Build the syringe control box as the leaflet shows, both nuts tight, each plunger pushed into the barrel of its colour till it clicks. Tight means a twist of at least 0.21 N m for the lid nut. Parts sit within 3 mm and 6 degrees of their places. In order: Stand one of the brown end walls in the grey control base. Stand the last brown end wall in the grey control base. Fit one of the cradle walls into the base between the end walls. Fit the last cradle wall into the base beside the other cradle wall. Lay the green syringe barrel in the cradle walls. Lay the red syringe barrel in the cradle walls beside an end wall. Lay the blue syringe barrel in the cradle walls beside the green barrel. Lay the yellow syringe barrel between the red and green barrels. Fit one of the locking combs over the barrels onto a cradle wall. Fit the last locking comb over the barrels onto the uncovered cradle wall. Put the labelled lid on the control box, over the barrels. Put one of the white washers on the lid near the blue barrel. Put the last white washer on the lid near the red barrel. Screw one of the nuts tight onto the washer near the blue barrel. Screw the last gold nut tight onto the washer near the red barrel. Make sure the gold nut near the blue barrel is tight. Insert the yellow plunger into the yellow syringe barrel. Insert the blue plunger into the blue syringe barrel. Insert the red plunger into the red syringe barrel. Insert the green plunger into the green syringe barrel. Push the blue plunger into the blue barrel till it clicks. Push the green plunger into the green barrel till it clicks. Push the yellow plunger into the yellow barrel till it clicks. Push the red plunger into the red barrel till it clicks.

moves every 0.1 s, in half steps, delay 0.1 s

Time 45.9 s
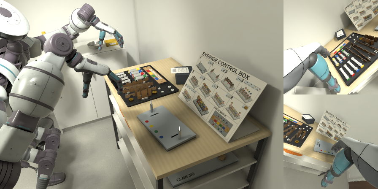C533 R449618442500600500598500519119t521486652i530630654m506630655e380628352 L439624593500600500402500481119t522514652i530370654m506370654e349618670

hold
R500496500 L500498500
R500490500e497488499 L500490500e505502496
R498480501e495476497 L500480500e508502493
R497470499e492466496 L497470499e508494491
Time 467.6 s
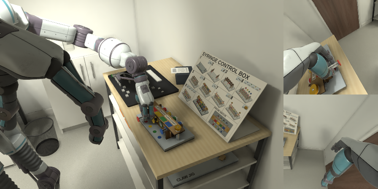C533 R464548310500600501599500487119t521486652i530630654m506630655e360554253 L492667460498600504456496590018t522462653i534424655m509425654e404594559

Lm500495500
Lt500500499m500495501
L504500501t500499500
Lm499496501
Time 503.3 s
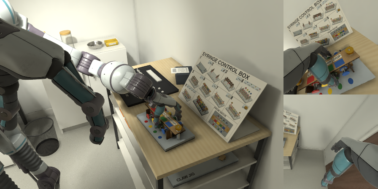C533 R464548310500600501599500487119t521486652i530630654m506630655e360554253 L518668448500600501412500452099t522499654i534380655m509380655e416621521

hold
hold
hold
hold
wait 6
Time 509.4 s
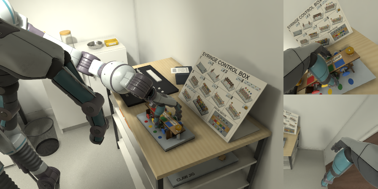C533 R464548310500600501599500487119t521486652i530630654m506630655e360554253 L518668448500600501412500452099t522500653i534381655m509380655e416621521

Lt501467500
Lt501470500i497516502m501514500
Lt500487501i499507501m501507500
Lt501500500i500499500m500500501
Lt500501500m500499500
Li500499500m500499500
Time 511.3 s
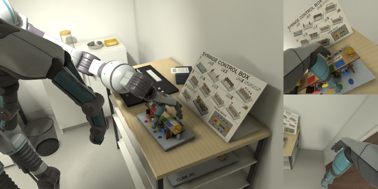C533 R464548310500600501599500487119t521486652i530630654m506630655e360554253 L518667448500600501412500452119t522514652i534370653m509369655e416621521

L490464516
L482474533e489486537
L473490547e476486550
L476512544
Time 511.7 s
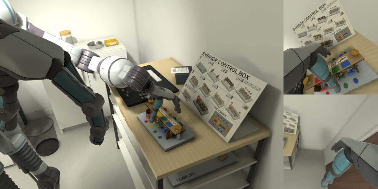C533 R464549310500600501599500487119t521486652i530630654m506630655e360554253 L515661453500600501412501452119t522514652i534370653m509369655e415619525

L485528526
L492536509
L499532503
L500520500
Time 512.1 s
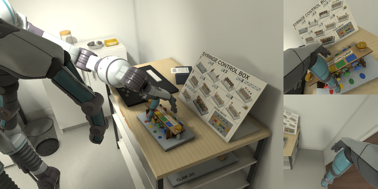C533 R464548310500600500599500487119t521486652i530630654m506630655e359553253 L512666458500600501412500452119t522514652i534370653m509369655e411619530

L500508500
hold
hold
Lt500499500i500503501m500501500
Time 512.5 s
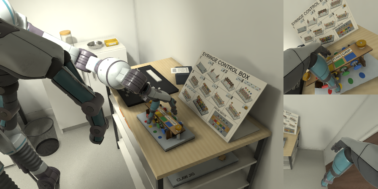C533 R464548310500600500599500487119t521486652i530630654m506630655e360553253 L512668458500600501412500452119t522514652i534370653m509369655e410619530

Lt500496501i500508501m500504500
L502500499t500493501i500511501m500508500
Lt500491501i500511500m500510500
Lt499490501i500504500m500511500
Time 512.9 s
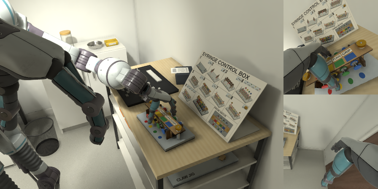C533 R464548310500600501599500487119t521486652i530630654m506630655e360553253 L512668458500600501412500452110t522508653i534380655m509375655e410619530

Lt499498500m500504500
Lt500491502i500505501
Lt501479503i499512502m500506501
Lt502466502i499517502m500513500
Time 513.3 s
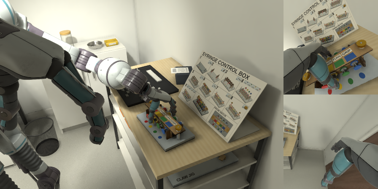C533 R464548310500600501599500487119t521486652i530630654m506630655e360553253 L512668458500600501412500452104t521505653i534381654m509380655e410619530

Lt502467501i498519501m500514499
Li498521501m500515499
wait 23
Lm501514500
hold
hold
hold
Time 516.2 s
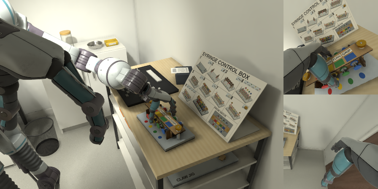C533 R464548310500600501599500487119t521486652i530630654m506630655e360553253 L512668458500600501412500452100t522502654i534382655m508382655e410619530

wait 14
Lt502470500
L501500502
Lt502469501
hold
L502500499i497520501
hold
hold
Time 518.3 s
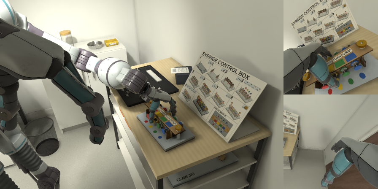C533 R464548310500600501599500487119t521486652i530630654m506630655e360553253 L513668458500600501412500452100t522502654i534382655m509382655e410619530

Li498520501m501513499
L501500502
hold
hold
hold
hold
hold
hold
hold
hold
hold
hold
hold
hold
hold
hold
hold
Lt502469501
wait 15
Lt502478502i498514501m500509500
Lt500494501i500504501m500503500
Lt500501500i500499500m500499500
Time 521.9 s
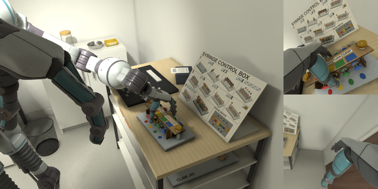C533 R464548310500600501599500487119t521486652i530630654m506630655e360553253 L513668458500600501412500452100t522503654i534382655m508383655e410619530

hold
Li500499500m500499500
Lt500500501m500499500
Lt500502500i500497500m500497500
Lt500507499i499492500m501491500
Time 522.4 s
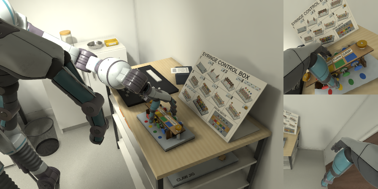C533 R464548310500600501599500487119t521486652i530630654m506630655e360553253 L513668458500600501412500452105t522505654i534380655m508380655e410619530

Lt500509498i499494500m501489500
Lt500507498i500496499m501492499
Lt500502499i500498499m500497499
hold
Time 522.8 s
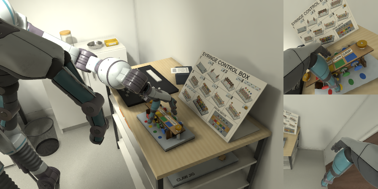C533 R464548310500600501599500487119t521486652i530630654m506630655e360553253 L513668458500600501412500452119t522514652i533374655m509370655e410619530

hold
hold
L500496500
L500484500
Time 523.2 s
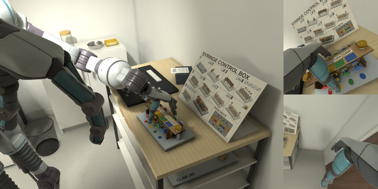C533 R464548310500600501599500487119t521486652i530630654m506630655e360553253 L513668458500600501412500452119t522514652i533375655m509369654e410619530

L499472503
L495466510
L488470521
L476482537e484484541
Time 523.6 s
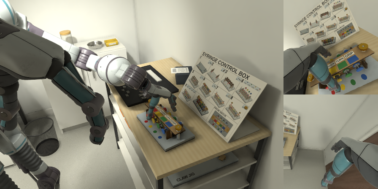C533 R464548310500600501599500487119t521486652i530630654m506630655e360553253 L512662459500600501412500452119t522514652i533375655m509369654e411618531

L471498545
L478518537
L489528518
L496534506
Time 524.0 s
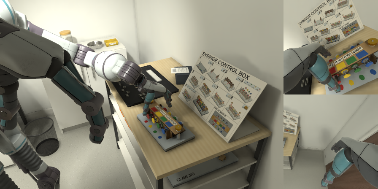C533 R464548310500600500599500487119t521486652i530630654m506630655e360554253 L507663467500600501412500452119t522514652i533375655m509369654e406616539

L500528500
L502516499
L500506500
hold
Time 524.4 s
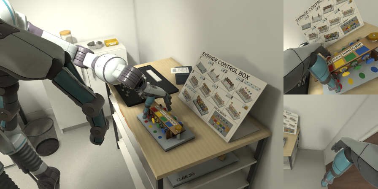C533 R464549310500600501599500487119t521486652i530630654m506630655e360554253 L507668467500600501412500452119t522514652i533374655m509369654e404617539

hold
hold
hold
hold
Lt499495501i501498499m500502500
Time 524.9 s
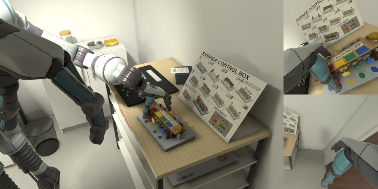C533 R464548310500600501599500487119t521486652i530630654m506630655e360554253 L507668467500600501412500452119t522514652i533374655m509369654e404617539

Lt499490502i501502500m500505501
Lt499487501i500505499m500508500
Lt500492501i500506499m500510500
Lt500501500i500494498m500511500
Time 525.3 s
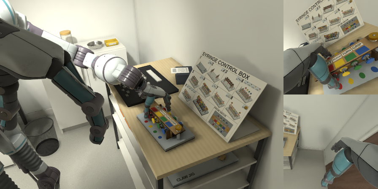C533 R464548310500600501599500487119t521486652i530630654m506630655e360554253 L507668467500600501412500452106t521504653i534379656m509376654e404617539

Lt500497501i500497500m500501501
Lt500486502i500503501m500502501
Lt501472501i499512502m500506500
Lt501465499i499516502m500516499
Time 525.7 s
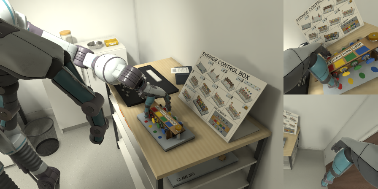C533 R464548310500600501599500487119t521486652i530630654m506630655e360554253 L507667467500600501412500452103t521501654i534378655m509378655e404617539

Lt501467499i499516502m500518499
Li499518502m500519499
Li499517502
hold
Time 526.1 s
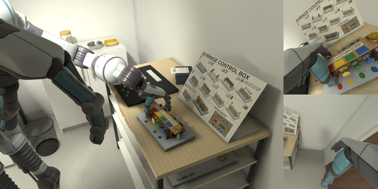C533 R464548310500600501599500487119t521486652i530630654m506630655e360554253 L507668467500600501412500452099t521498654i534379655m509379654e404617539

Lt502468499
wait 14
Li498517502
hold
hold
hold
hold
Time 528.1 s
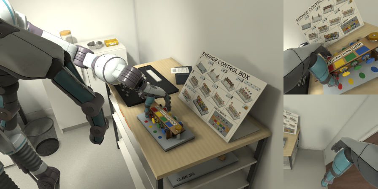C533 R464548310500600501599500487119t521486652i530630654m506630655e360554253 L507668467500600501412500452099t521498654i534379655m509379654e404617539

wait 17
Lt501469499
hold
hold
L503500501
hold
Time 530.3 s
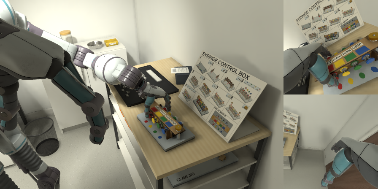C533 R464548310500600501599500487119t521486652i530630654m506630655e360554253 L507668467500600501412500452099t521499654i534379655m508379654e404617539

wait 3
Lt502468499
hold
L503500501
hold
hold
Lt502468499i498516502
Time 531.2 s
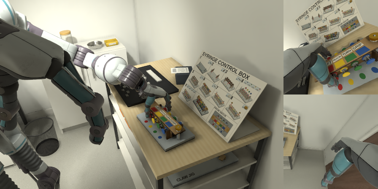C533 R464548310500600501599500487119t521486652i530630654m506630655e360554253 L508667468500600501412500452099t521499654i533379655m508380655e404617539

hold
hold
hold
hold
hold
hold
hold
hold
Lm501517499
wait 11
Li498516502
hold
hold
hold
hold
hold
hold
hold
hold
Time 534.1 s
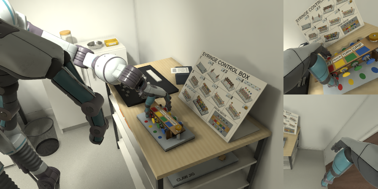C533 R464548310500600501599500487119t521486652i530630654m506630655e360554253 L508667468500600501412500452099t521499654i533380655m509380655e404617539

Lt501482501i499509501m501509500
Lt500498500i500501500m500501500
Lt500501500i500499500m500499500
L500502500
Li500499500m500499500
Lt500499500i500499500m500499500
Lt500503500i500496500m500495500
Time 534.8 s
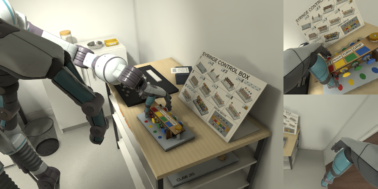C533 R464548310500600501599500487119t521486652i530630654m506630655e360554253 L508668468500600501412500452104t520502653i533378655m509378654e404617539

Lt501510499i500494499m500491500
Lt501512499i500495499
Lm500496500
Lt500503499
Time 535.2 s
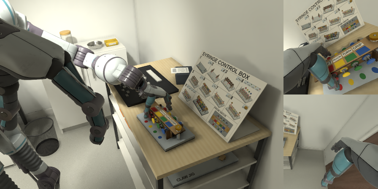C533 R464548310500600501599500487119t521486652i530630654m506630655e360554253 L508668468500600501412500452119t521511652i533373655m509370655e404617539

hold
Li500499500
hold
hold
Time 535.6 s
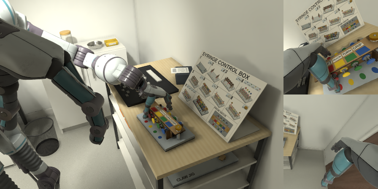C533 R464548310500600501599500487119t521486652i530630654m506630655e360554253 L508668468500600501412500452119t521514651i533371654m509369655e404617539

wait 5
L500492500
L500478500
L500458500
L500436500e516478510
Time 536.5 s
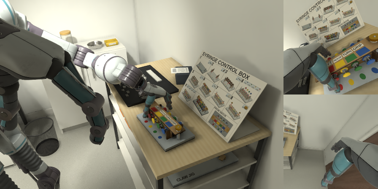C533 R464548310500600501599500487119t521486652i530630654m506630655e360554253 L508666468500600501412500452119t521514651i533372654m509369655e405617539

L494420502e518470515
L484414509
L469424514
L456440519
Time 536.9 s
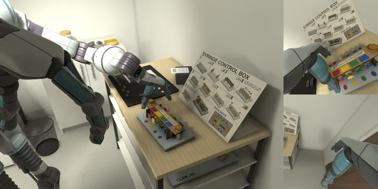C533 R464548310500600501599500487119t521486652i530630654m506630655e360553253 L506650468500600500412501452119t521514651i533372654m509369655e407612542

L456460519
L466476513
L480486509
L491494505
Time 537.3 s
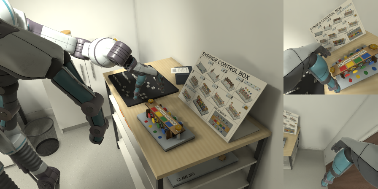C533 R464548310500600501599500487119t521486652i530630654m506630655e360554253 L498641472501600500412501452119t521514651i533372654m509369655e404609548

L496498501
hold
hold
hold
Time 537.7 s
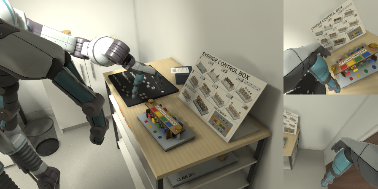C533 R464548310500600501599500487119t521486652i530630654m506630655e360554253 L497640472500600500412500452119t521514651i533372654m509369655e403608549

hold
hold
hold
hold
